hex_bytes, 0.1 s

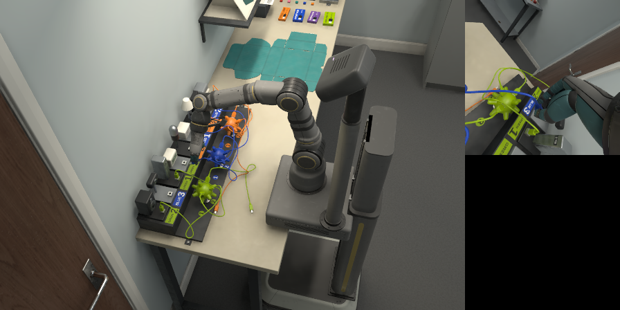R -212 1272 1046, -13 99 4, -29 0 -96, 1, tips 7 30 104, 14 49 106, 5 38 54. Base. Camera 1491, -5 77 64, 100 7 0

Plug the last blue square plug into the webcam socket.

800800800800800800FFF800800800800800800800800800836852801
